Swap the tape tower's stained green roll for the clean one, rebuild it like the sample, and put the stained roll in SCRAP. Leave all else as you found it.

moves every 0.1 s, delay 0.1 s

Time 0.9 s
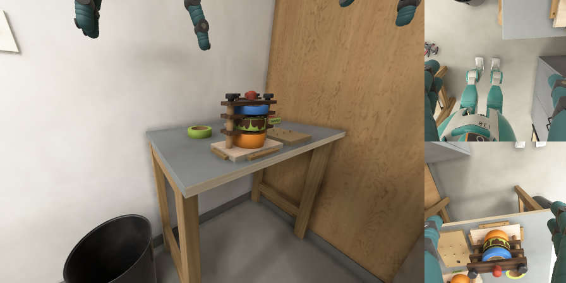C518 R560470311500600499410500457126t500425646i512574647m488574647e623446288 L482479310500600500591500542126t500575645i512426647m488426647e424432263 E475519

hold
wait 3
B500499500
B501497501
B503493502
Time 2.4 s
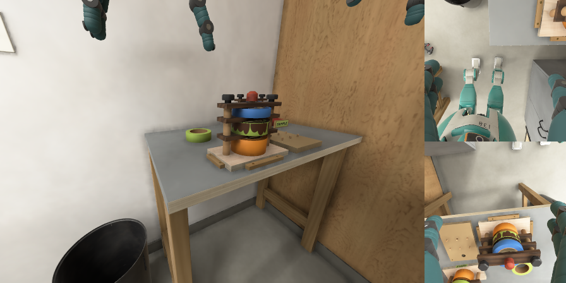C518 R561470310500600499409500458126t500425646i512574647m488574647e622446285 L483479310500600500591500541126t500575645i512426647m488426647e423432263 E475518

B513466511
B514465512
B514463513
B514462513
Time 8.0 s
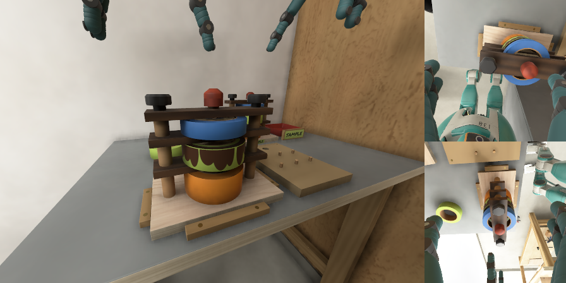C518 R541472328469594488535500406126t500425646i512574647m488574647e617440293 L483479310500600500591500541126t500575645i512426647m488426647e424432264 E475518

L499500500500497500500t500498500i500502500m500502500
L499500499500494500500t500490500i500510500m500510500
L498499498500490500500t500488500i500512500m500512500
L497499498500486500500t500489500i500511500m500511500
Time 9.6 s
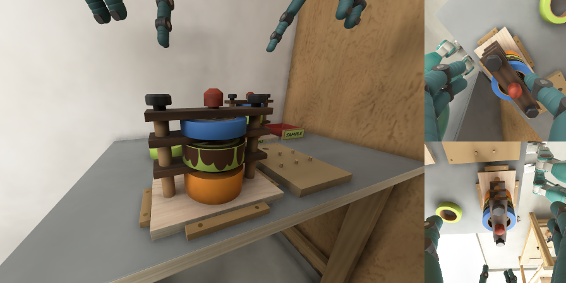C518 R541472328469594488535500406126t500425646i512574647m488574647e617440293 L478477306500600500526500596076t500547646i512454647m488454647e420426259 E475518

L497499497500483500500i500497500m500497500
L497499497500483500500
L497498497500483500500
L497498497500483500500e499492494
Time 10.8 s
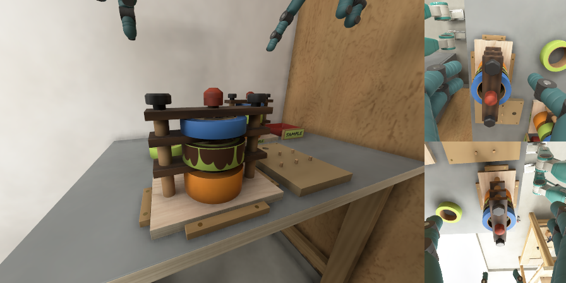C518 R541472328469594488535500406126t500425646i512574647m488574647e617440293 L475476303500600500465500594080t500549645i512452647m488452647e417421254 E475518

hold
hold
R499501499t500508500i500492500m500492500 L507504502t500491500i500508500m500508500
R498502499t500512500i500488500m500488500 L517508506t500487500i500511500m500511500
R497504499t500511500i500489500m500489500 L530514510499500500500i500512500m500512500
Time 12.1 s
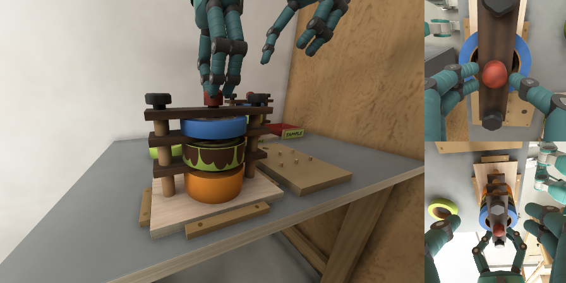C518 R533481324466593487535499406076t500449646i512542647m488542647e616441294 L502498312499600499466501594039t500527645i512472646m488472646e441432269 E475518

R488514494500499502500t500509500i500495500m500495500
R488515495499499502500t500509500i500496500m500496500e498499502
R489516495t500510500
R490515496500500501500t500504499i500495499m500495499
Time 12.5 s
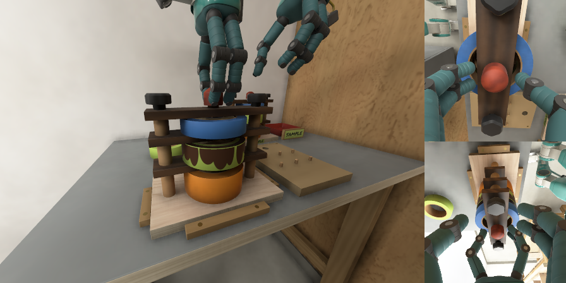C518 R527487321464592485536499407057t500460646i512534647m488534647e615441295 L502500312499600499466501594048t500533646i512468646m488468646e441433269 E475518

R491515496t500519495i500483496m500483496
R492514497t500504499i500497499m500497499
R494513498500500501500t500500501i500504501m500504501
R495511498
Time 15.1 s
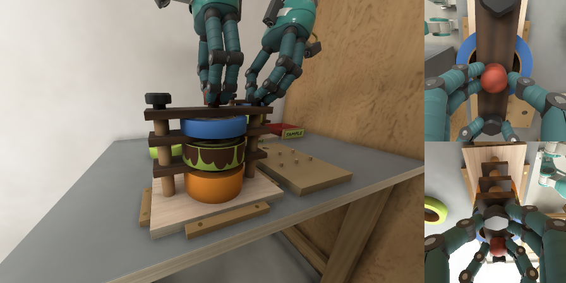C518 R521499319462591486535500407024t500479645i512519646m488520646e613443299 L501499312500600499466501594026t500522646i512480647m488478647e440433269 E475518

R500502499 Lt500470484i500522490m500523490
R501503499 L502498499500500502500t500468483i500524490m500526489
R501505499 L502496498499500503500t500465480i500527488m500529487
R501506499 L502495498498501503500t500462476i500530486m500531485
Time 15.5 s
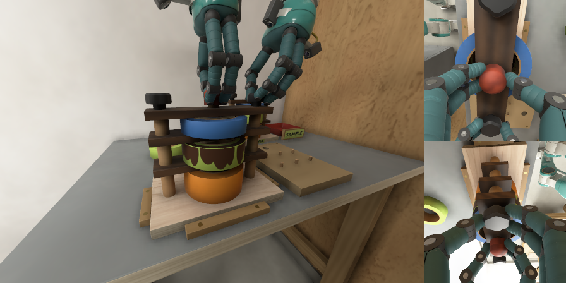C518 R521499319462591486535500406023t500480644i512519646m488520646e613443299 L501500312499600499466500594021t500519645i512481646m488480646e441433269 E475518

R501507500 L502494498498501503500
L503498499499500502500i500524488m500532484
L503499499t500464477
hold
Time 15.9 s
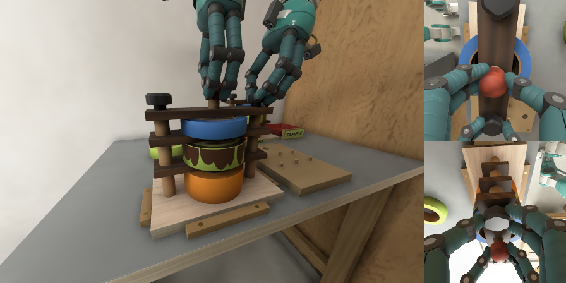C518 R521499319462591486535500406023t500480644i512519646m488521646e613443299 L501498312494600497466501594018t500518644i512485645m488479646e444432269 E475518

R501507499 L502498499
hold
L502497499
Lt500466479i500522490m500531485
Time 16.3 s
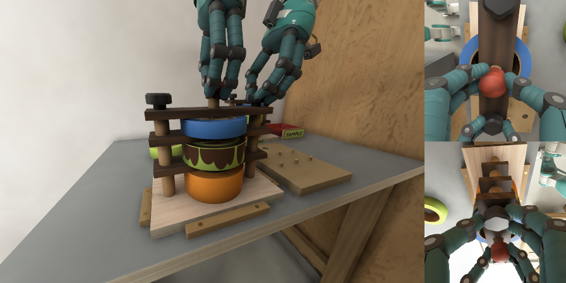C518 R521499319462591486535500406023t500480644i512519646m488520646e613443299 L502498311495600497466501594018t500517644i512485645m488479646e444432269 E475518

L500498501t500471484i500518492m500527488
L500498501t500474487i500515494m500525490
L500498501
L500498501
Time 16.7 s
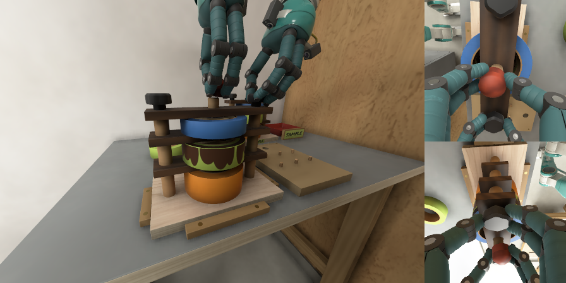C518 R521499319462591486535500406023t500480644i512519646m488520646e613443299 L502497311495600497466501594018t500517644i512484645m488479646e444432269 E475518

L500498501
L500498501
L500498501
L500497500
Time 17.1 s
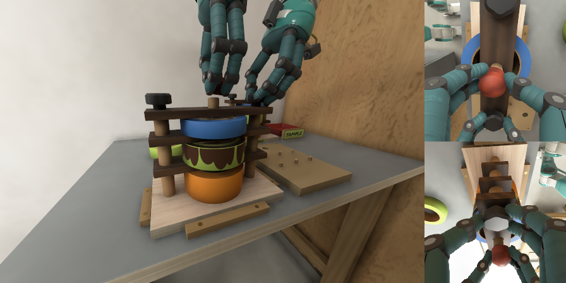C518 R521499319462591486535500406023t500480644i512519646m488520646e613443299 L502496311495600497466501594019t500517644i512484645m488479646e444432269 E475518

L500496500
L500496501501500499500
L500495501501500498500
L500494501501500497500
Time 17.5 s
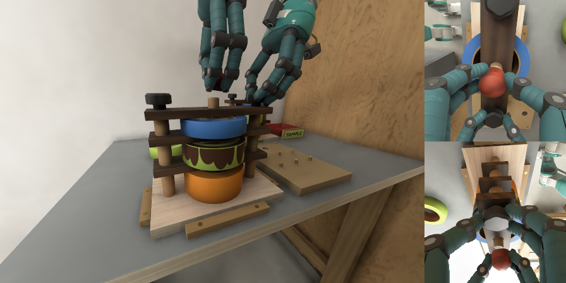C518 R521499319462591486535500406023t500480644i512519646m488520646e613443299 L502495311495600498466500594019t500517644i512484645m488479646e444431269 E475518

L500493501501500497500
L499494501
L500496501500500498500
Rt500538478i500470486m500466483 L500498501
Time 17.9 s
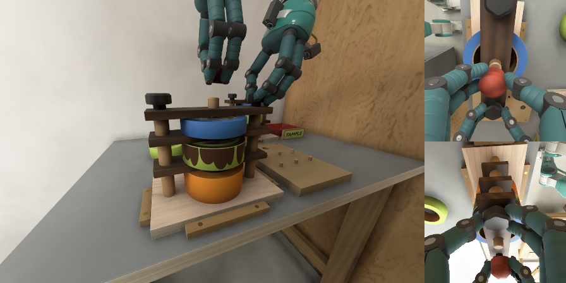C518 R521499319462591486535500406023t500480644i512519646m488520646e613443299 L502492312499600499466500594019t500517644i512484645m488479646e442430268 E475518

hold
Lm500526489
hold
Rt500530485i500476491m500474489 Lt500477489i500514495m500523491
R501505500t500511496i500492498m500490497 L496500500500503500500t500482493i500509497m500518493e499495498
R501503500t500499500i500501500m500501500 L491499500500507500500t500485495i500507498m500516494e494495497
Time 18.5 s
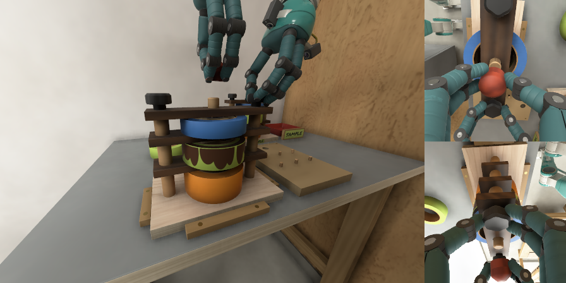C518 R521499319462591486535500406023t500479644i512519646m488520646e613443299 L501491312500600499466501594019t500517644i512484645m488479646e441430268 E475518

R500501500t500498500i500502500m500502500 L483497499500511500500t500488496i500505499m500514495e486498497
R500499500t500498500i500503500m500503500 L477497498500515500500t500489496i500503499m500513495e477502496
Rt500497500i500504500m500504500 L474497498500518500500t500490496i500502499
R500499500500501500500t500492500i500509500m500508500 L473498497500519500500t500491497i500502499m500512496
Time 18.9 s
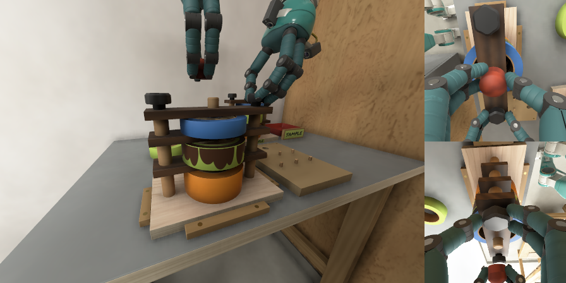C518 R521499319462591485535500407030t500476645i512522646m488524647e613443299 L493490311500600499485501599020t500519645i512484646m488479646e432429265 E475518

R500500500498504498500 L473500497500518500500i500501499m500511496
R500500500497509496500i500506501m500504500 L473501498500518500500t500492498i500501500
R499500500496517493500t500498501 L473503498500519501500
R499500500494523490500 L474506497500518501500i500501500m500510497
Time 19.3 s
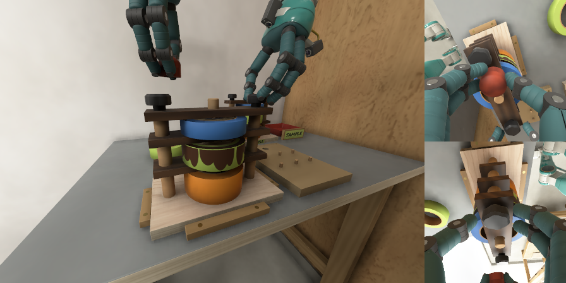C518 R521499319464592486529497404044t500469645i512530646m488530647e612443300 L483490310500600500510500599021t500519645i512483645m488479646e424431263 E475518

R499500499493527489500 L474508497499518500500t500492497
R498501499494530489500 L473512498499518500500
R498501499495531489500 L473516497500519500500
R499500500496530489500 L473520497500519500500
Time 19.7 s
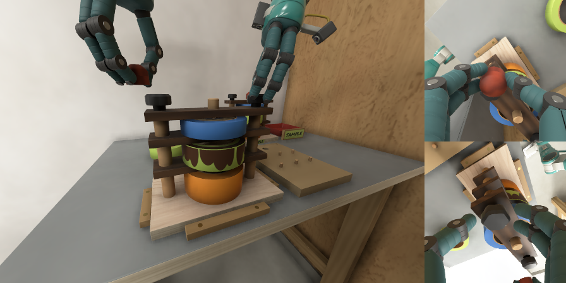C518 R521499319475596490488486402046t500468646i512531647m488530647e608442303 L471493309500600499537501593021t500519646i512483646m488479646e414434260 E475518

R499500500497531490500e486492507 L473528497500518500500
R498500500498531490500 L474536498500517500500
R498500499499531490500 L476544498500516500500
R499500499500531491500 L480549498500514500500t500491497i500502500m500511497e486522496
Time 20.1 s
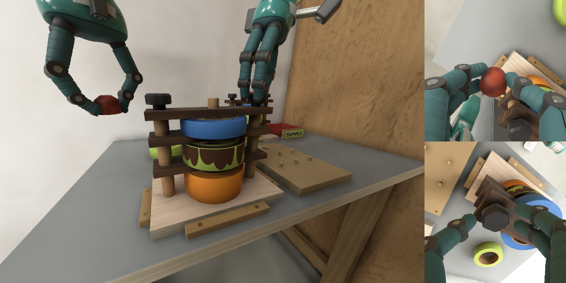C518 R521499319487599495443488418046t500468646i512531647m488530647e602439306 L459505308500600499562501579021t500519645i512483646m488479646e404442257 E475518

R499500500501528492500 L486553499500510500500
R499500500501524494500 L490552499500507500500t500490496i500503499m500512496
R499501500500517496500 L494549499500504500500t500489496
R500500500501510497500 L497541500500502500500m500513496
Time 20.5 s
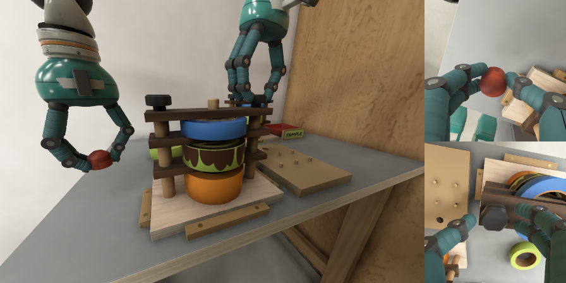C518 R521499319498600499414498449046t500468646i512531647m488530647e596437309 L452528307500600499574501567021t500519645i512483646m488479646e399454256 E475518

L499531500i500503499
R500500500500501500500 L499521499
L500510500
L500503500
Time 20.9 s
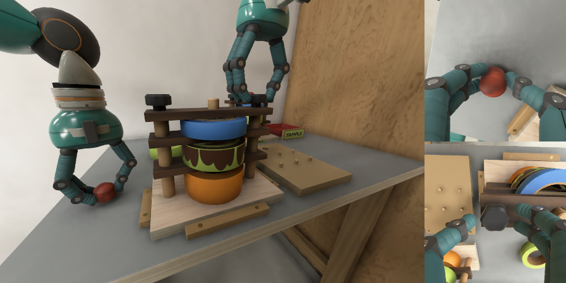C518 R521499319500600500409500457046t500468646i512531647m488530647e595436310 L451543307500600499575501566021t500519645i512483646m488479646e399462258 E475518

hold
hold
Lt500495498i500502499m500507498
L500499500t500501500i500501500m500501500
Lt500502500i500498500m500499500
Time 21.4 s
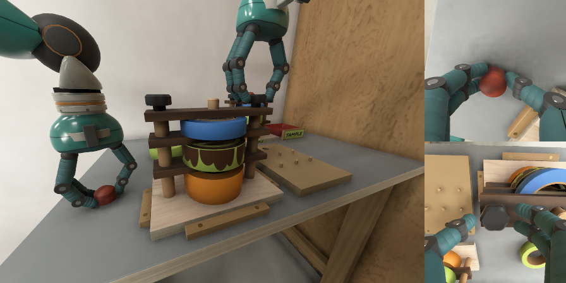C518 R521499319500600500410500457046t500468646i512531647m488530647e595436310 L451543307500600499575501566021t500519645i512483646m488478646e399462257 E475518

L500498500t500502500i500497500m500497500
L500492500500501501500t500503500i500495500m500496500
L501483500t500509500i500491501m500492500
L502469500500504500500t500510500i500490501m500491500
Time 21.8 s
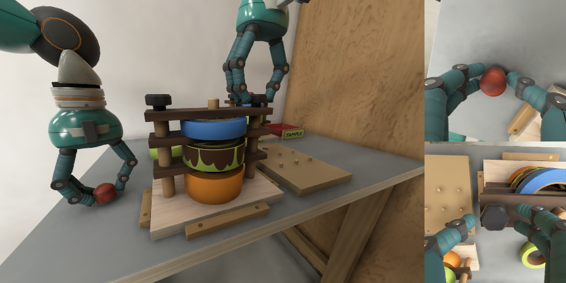C518 R521499319500600500410500457046t500468646i512531647m488530647e595437310 L451540307499600499576501565028t500523645i512479646m488475646e399461257 E475518

L504456500500509499500t500507500m500495500
L506450500500516500500i500495500m500499500
L509449499500524500500t500501500e505473498
L513450499499535500500e508475500
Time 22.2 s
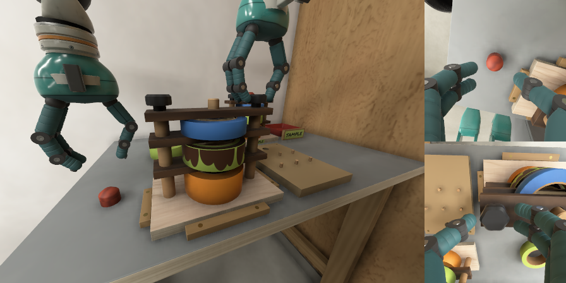C518 R521499319500600500410500457046t500468646i512531647m488530647e595436310 L454521307499600500586501550044t500531646i512471646m488469646e399453256 E475518

L516452499499544500500e510480502
L518459498499549500500e511486504
L520465498500552500500e513489506
L520473499500553500500e513493507
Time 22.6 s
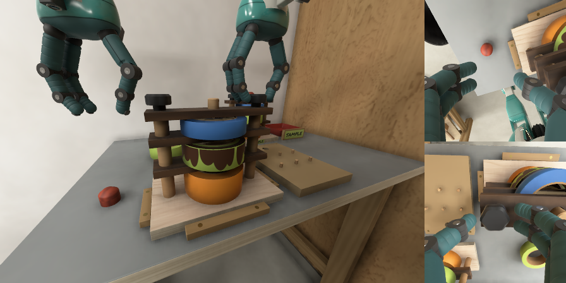C518 R521499319500600500410500457046t500468646i512531647m488530647e595436310 L461501306499600500599501485044t500531646i512470646m488469646e403443257 E475518

L519477499499554500500e513497508
L519482498499554500500e514498509
L520485498499554500500e514498508
L520488499499554500500
